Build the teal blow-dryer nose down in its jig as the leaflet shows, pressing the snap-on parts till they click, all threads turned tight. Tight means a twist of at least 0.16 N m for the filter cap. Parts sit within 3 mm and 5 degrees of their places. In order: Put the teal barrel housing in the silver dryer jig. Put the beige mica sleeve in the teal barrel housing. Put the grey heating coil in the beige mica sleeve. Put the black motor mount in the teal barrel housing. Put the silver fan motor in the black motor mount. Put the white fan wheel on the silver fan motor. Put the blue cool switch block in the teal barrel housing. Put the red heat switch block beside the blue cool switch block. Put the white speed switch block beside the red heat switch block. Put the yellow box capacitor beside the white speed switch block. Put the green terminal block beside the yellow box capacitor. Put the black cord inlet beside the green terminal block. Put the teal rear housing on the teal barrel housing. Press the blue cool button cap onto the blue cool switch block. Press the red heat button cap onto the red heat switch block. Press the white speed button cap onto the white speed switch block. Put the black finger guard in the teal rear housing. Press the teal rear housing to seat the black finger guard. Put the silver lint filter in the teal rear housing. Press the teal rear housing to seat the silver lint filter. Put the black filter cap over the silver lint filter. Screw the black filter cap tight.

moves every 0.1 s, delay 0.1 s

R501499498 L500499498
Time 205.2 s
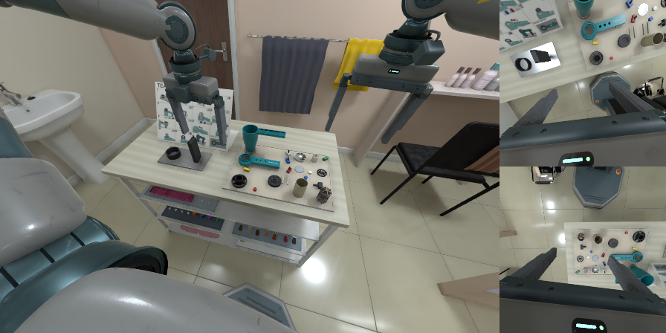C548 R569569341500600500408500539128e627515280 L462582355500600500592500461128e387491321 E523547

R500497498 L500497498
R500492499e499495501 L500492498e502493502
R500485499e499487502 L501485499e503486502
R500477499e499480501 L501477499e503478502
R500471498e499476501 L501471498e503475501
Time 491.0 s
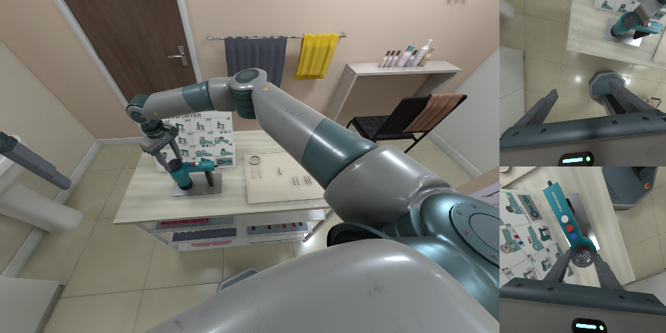C552 R418642361501600499453500412058e501557352 L383579290500600500591500541128e356488212 E476552

hold
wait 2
R502499499501523500500
R501499499501545500500
R501499499500563500500
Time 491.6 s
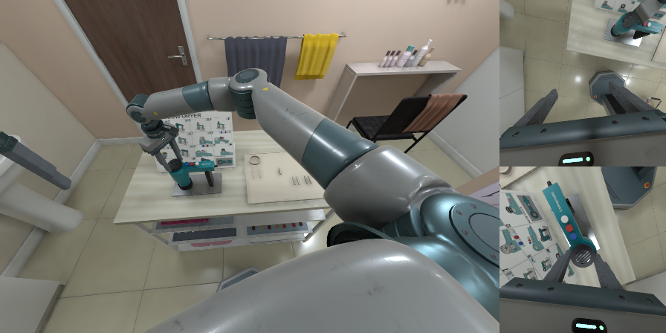C552 R418642361500600500442500418058e501557352 L383579290500600500591500541128e356488213 E476552

R501499499500567500500
R501499499500568500500
R501499499501568500500
R501499499500569500500e497495498
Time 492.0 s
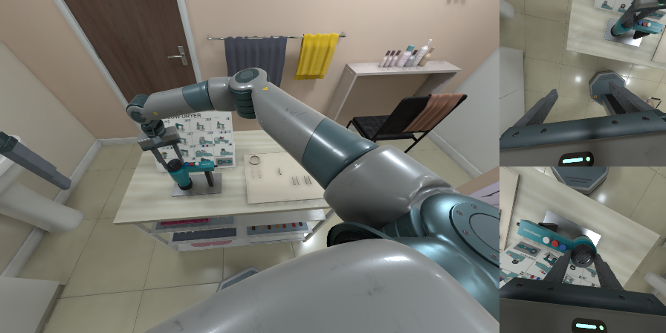C552 R418642361500600500401500484058e500556352 L382579290500600500591500541128e356488212 E476552

R502499499500569500500
R502499499500569501500
R501499499500566500500
R501499499500553500500
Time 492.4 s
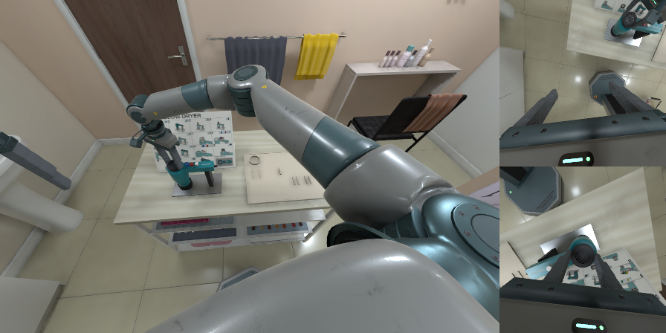C552 R418642361500600500421500561058e500554352 L382580290500600500591500541128e356489213 E476552

R501499499500539500500
R501499499500528501500
R501499499500524501500
R501499500500523500500
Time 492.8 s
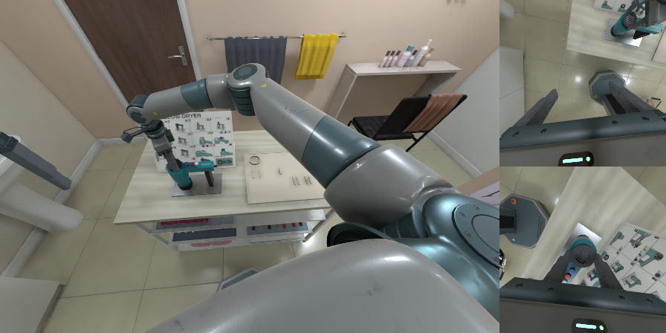C552 R418642361500600500457500590058e500554352 L382580290500600500591500541128e356489213 E476552

R501499500500525500500
R501499499500537500500
R502499499500552500500
R502499499500563500500
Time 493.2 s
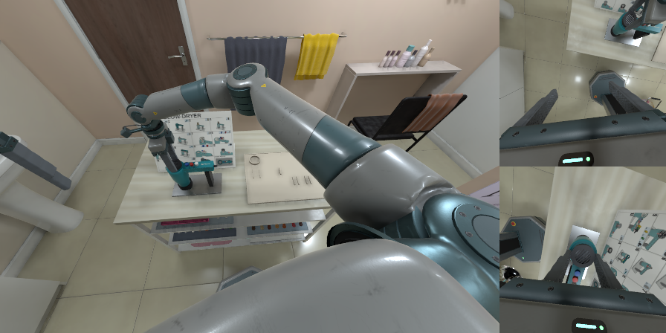C552 R418642361500600500492500600058e500554351 L382580290500600500591500541128e356489213 E476552

R502499499500567500500
R501499499500568500500
R501499499501569500500
R501499499501569500500
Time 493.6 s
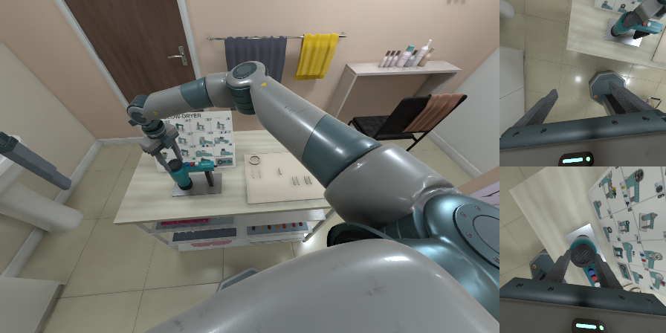C552 R418642361500600500565500576058e500552351 L382580290500600500591500541128e356489213 E476552

R501499500500569500500
R501499500500568500500
R502499500500568500500
R502499499501568500500
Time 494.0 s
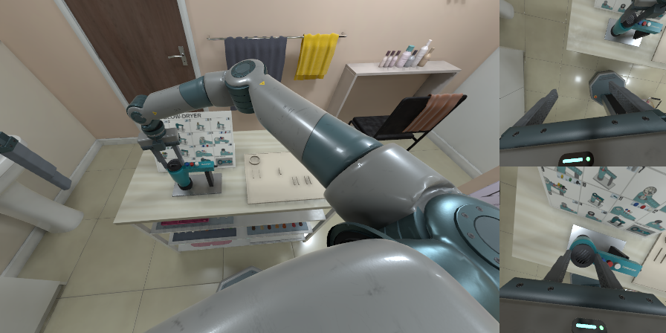C552 R418642361500600500599500514058e499552351 L382580290500600500591500541128e356489213 E476552

R502499500501569500500e496494497
R501499499500569500500
R502499499500565500500
R502499499500546500500
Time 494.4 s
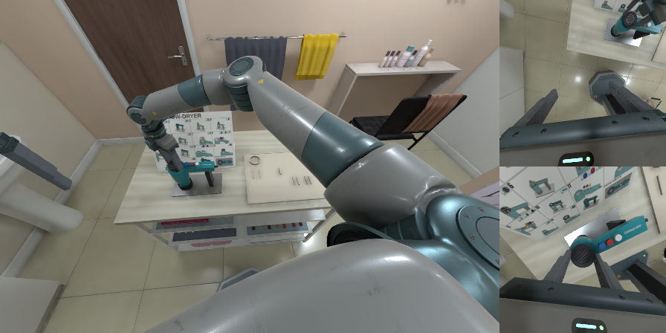C552 R418643361501600500571500430058e498550350 L383580290500600500591500541128e356489213 E476552

R502498499500524500500
hold
hold
hold
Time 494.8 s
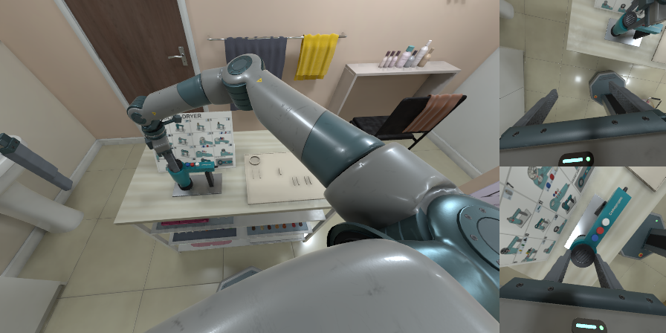C552 R418643361501600500547500412058e498549350 L383580290500600500591500541128e356489213 E476552

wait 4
R502497499
hold
hold
hold
R502498499500500500510
R502498499500500500504
hold
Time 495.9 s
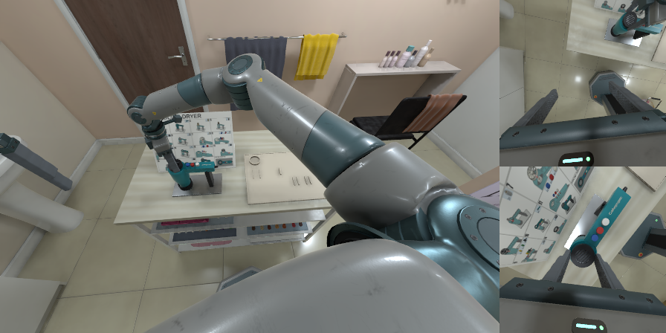C552 R418643361500600500547500412067e498549350 L383580290500600500591500541128e356489213 E476552

hold
R501497499500496500500
R501493499500489500500
R501492499500473501505
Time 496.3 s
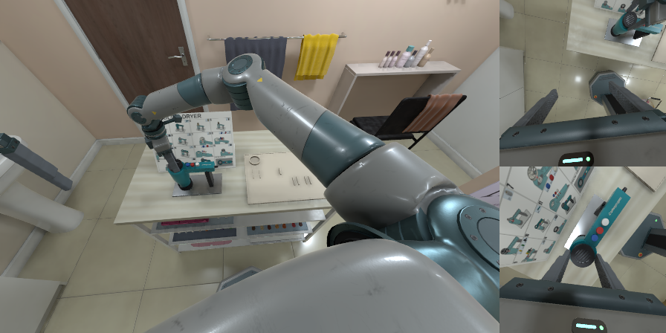C552 R418643361501600500549499413062e498549350 L382580290500600500591500541128e356489213 E476552

R502494499500455501500
R503497499500440500500
R502498499500433500500
R501499500500430500500
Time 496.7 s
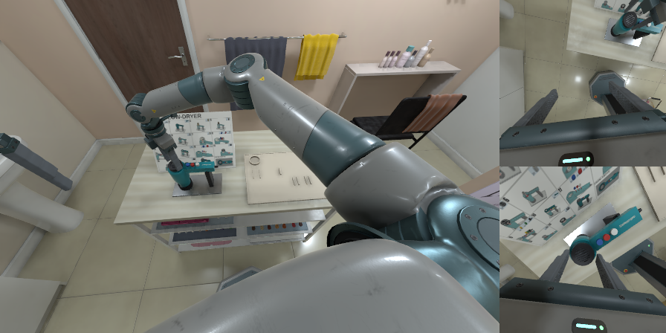C552 R418641361500600500581500442067e499549351 L383580290500600500591500541128e356489213 E476552

R501499500500430500500
R502499499500429501500
R502499499500430501500
R502499499500430501500
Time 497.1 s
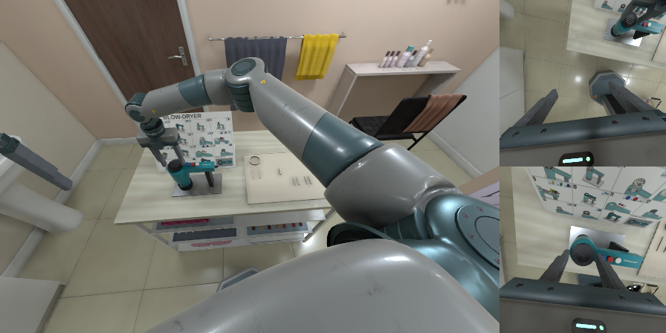C552 R418641361500600500595500531067e500552352 L383580290500600500591500541128e356489213 E476552

R501499500500430500500
R502499500500430500500
R501499499500429500500
R501499499500429501500
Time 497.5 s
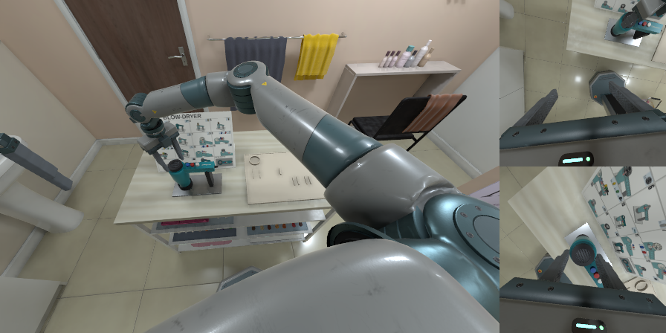C552 R418641361500600500541500591067e500553352 L382580290500600500591500541128e356489213 E476552

R501499499500429501500
R502499500500430500500
R502499499500430500500
R502499499500430500500
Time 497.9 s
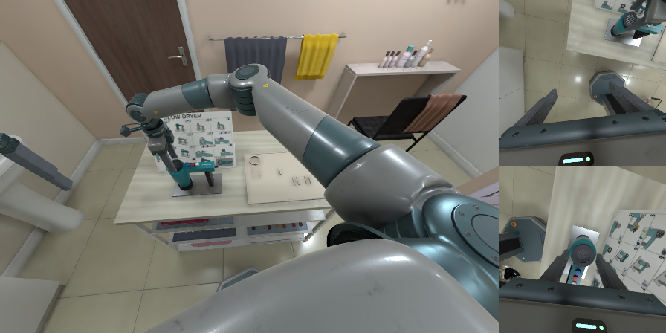C552 R418641361500600500459500591067e501555352 L382580290500600500591500541128e356489213 E476552

R502499499500430500500
R502499499500430500500
R501499499500430500500
R501499499500430500500
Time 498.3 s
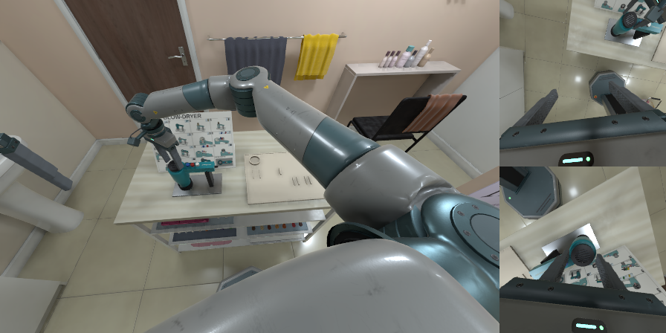C552 R418641361500600500405500531067e501556352 L382580290500600500591500541128e356489213 E476552

R501499499500430500500
R502499499500430500500
R502499500500429500500
R502501500500438500500
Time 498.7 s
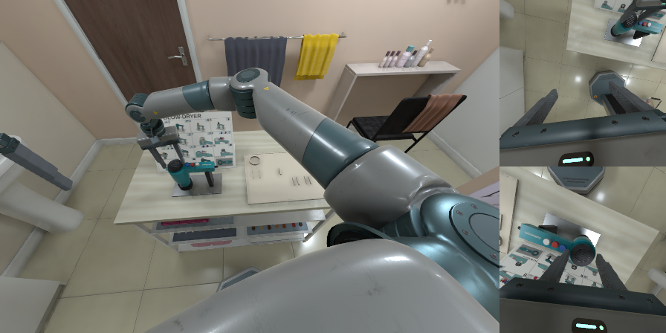C552 R418641361500600500413500450067e501557352 L382580290500600500591500541128e356489213 E476552

R502504500500453500500
R502506499500471500500
R501504499500485500500
hold
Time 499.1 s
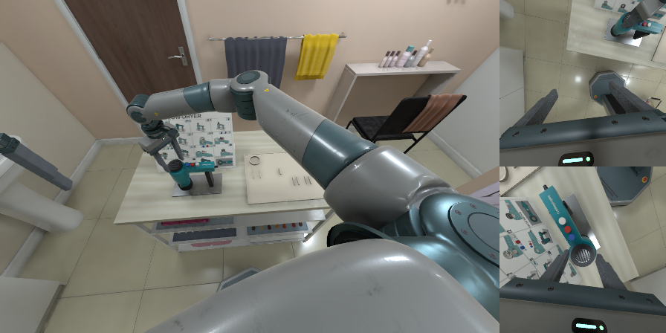C552 R418643361500600500451500413067e501558352 L382580290500600500591500541128e356489213 E476552

hold
R502499499
hold
hold
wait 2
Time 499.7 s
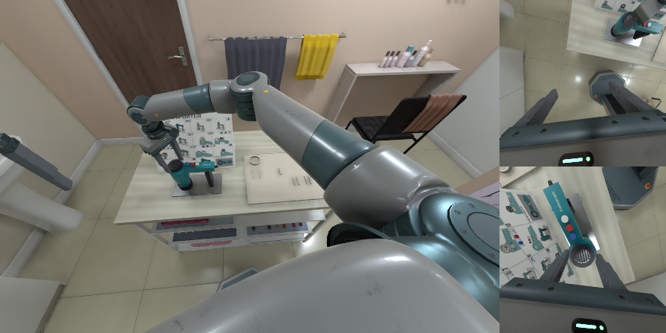C552 R418643361500600500453500412067e501558352 L382580290500600500591500541128e356489213 E476552

hold
R502500500500500500460
R502500500500500500460
R502500499500500500460
R502500499500500500490
R502500499500500500490
R502500499500500500490
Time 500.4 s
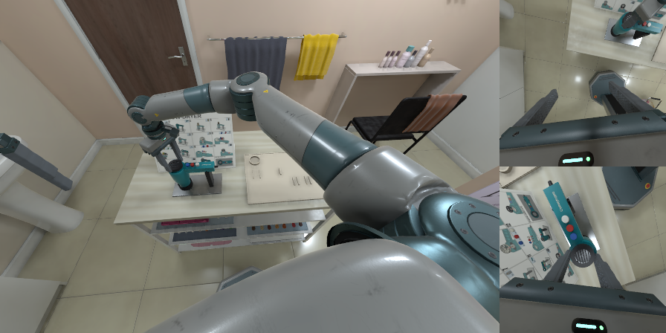C552 R418643361500600500453500412058e501558352 L382580290500600500591500541128e356489213 E476552

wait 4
R502500499500523500500e496498498
R502500499500546500500
R502500499500563500500
R501500499500567500500
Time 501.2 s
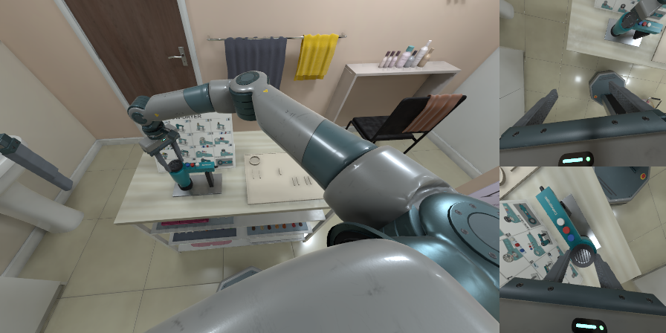C552 R418643361500600500428500430058e501558352 L383581290500600500591500541128e356489213 E476552

R501500499500568500500
R501500499500569500500
R501500499500569500500
R501500499500569500500
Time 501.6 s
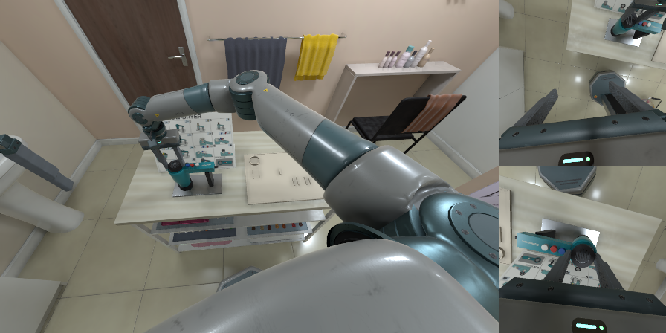C552 R418644361500600500400500504058e501558352 L382581290500600500591500541128e355489213 E476552

R501500499500569500500
R501500499500569500500e495497498
R501500499500569500500
R501500499500568500500
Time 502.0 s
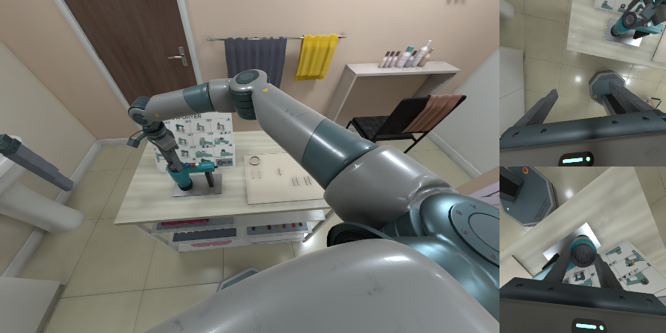C552 R418643362500600500434500576058e500556352 L382581290500600500591500541128e355489213 E476552

R501500499500568500500
R501500499500569500500
R501500499500569500500
R501500499500569500500
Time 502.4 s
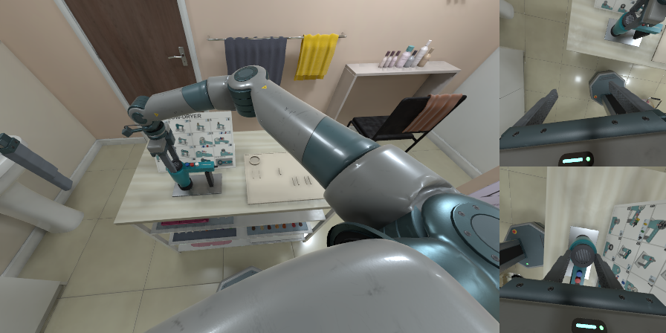C552 R418643362500600500510500599058e500555352 L382580290500600500591500541128e355489213 E476552

R501500499500569500500
R501500499500569500500
R501500499500568500500
R501500499500568500500
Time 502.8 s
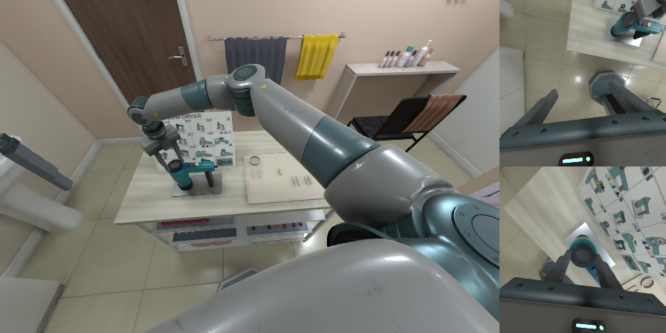C552 R418643361500600500579500561058e500554351 L382580290500600500591500541128e355489213 E476552

R501500499500569500500e496496498 Le501501503
R501499499500569500500
R501499499500569500500
R501499499500568500500
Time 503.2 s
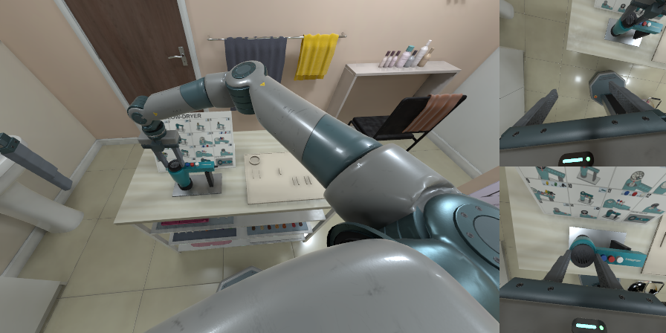C552 R418643361500600500599500484058e499552351 L382580290500600500591500541128e356488213 E476552

R501499500500568500500
R501499499500565500500
R502499499500546500500
R502499499501524500500
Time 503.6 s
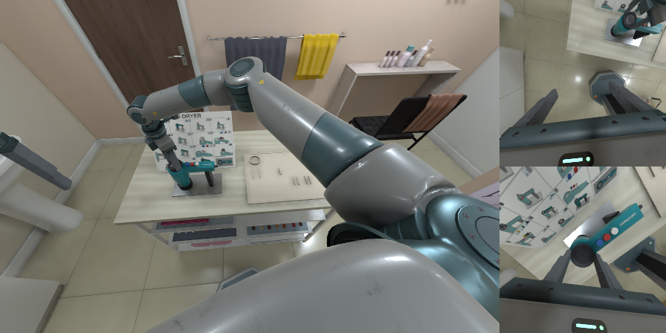C552 R418643361500600500558499419058e499550351 L382580290500600500591500541128e356488213 E476552

hold
R502499500500502500500
hold
hold
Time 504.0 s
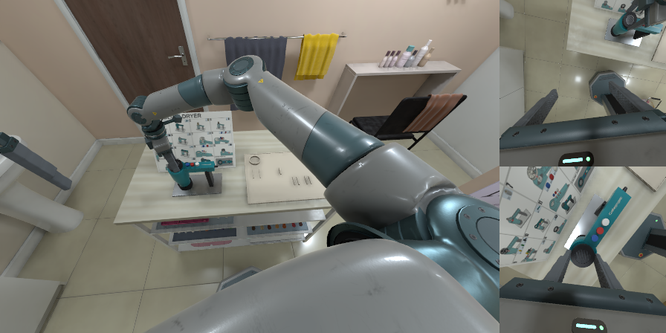C552 R418643361500600500547500412058e499550351 L383580290500600500591500541128e356488213 E476552

R502499499500500500510
R502499499500500500504
hold
R501499499
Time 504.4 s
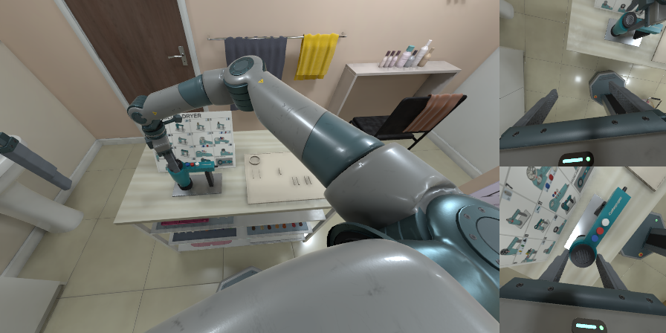C552 R418643361501600500547499412062e499550351 L383580290500600500591500541128e356488213 E476552

R501498499500499500500
R501494499500492500500
R501491499500482501505
R502491500500463501500
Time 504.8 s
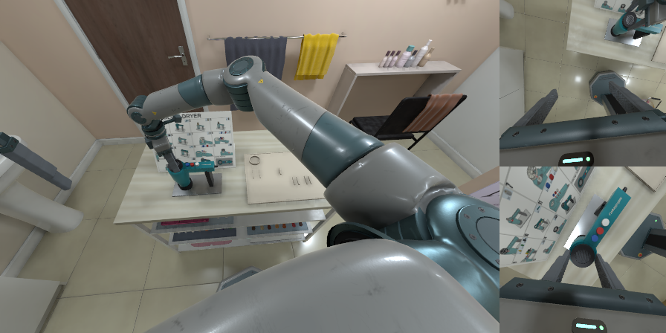C552 R418642361501600500551499414062e499549351 L382580290500600500591500541128e356488213 E476552

R502495500500447501500
R502498500500435500500
R501499499501431500500
R501499499501430500500
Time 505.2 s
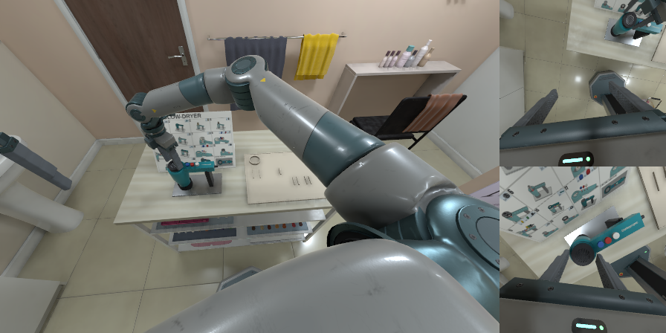C552 R418641361500600500592500460067e500551351 L382580290500600500591500541128e356488213 E476552

R501499499500430500500
R502499499500430500500
R502498500500430500500
R502499500500430501500
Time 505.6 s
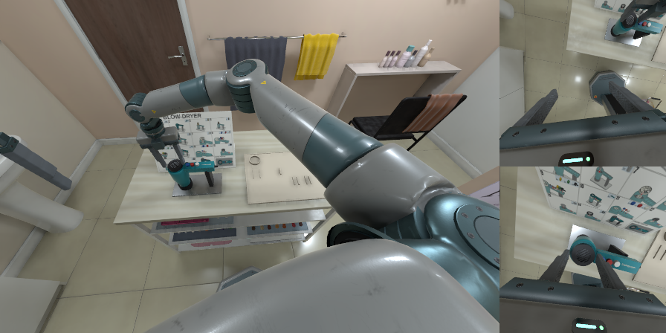C552 R418641361500600500591500541067e500552352 L382580290500600500591500541128e356488213 E476552

R502499500500430500500
R502499499500429500500
R501499499500429500500
R501499499500430500500
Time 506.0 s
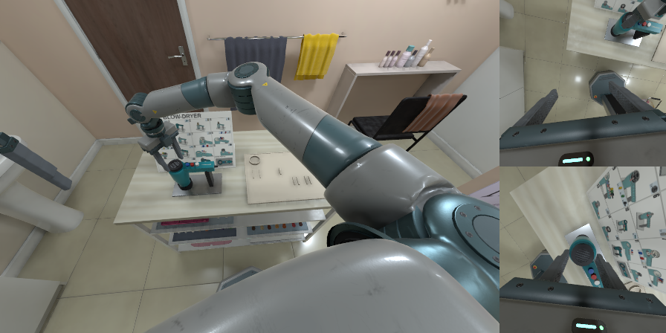C552 R418641361500600500530500595067e501554352 L382580290500600500591500541128e356488213 E476552

R502499499500430500500
R502499499500430500500
R502499499500430500500
R501499500500430500500
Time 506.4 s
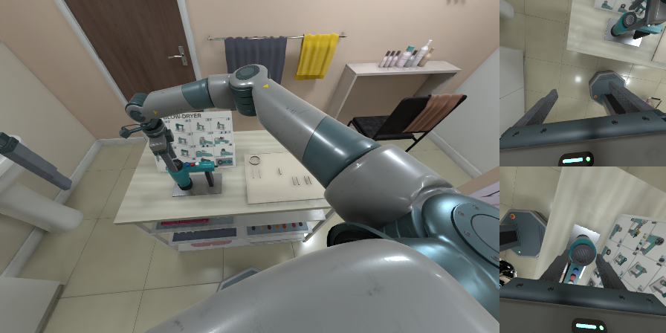C552 R418641361500600500450500586067e501555352 L382580290500600500591500541128e356488213 E476552

R501499500500430500500
R501499499499429500500
R502499499499429500500
R502499499500430500500e497500498
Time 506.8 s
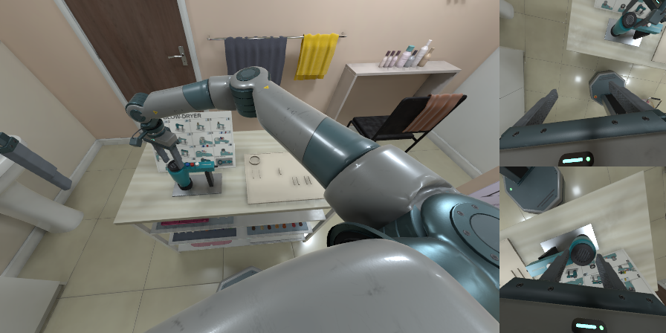C552 R418641361500600500402500520067e501556352 L382580290500600500591500541128e356488213 E476552

R502499499500430500500 Le499503503
R502499499500430500500
R501500499500432500500
R501502499500445500500
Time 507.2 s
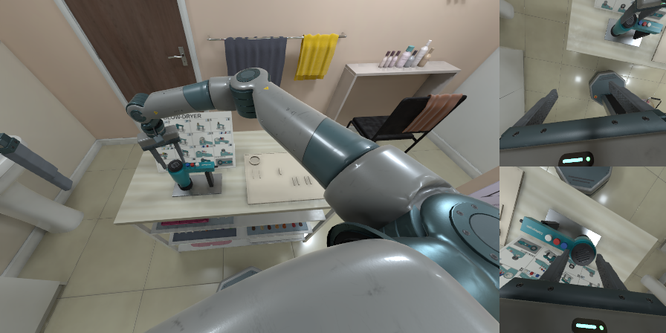C552 R418641361500600499419500441067e501556352 L382580290500600500591500541128e356489213 E476552

R502507499500461500500
R502507499500479500500
hold
hold
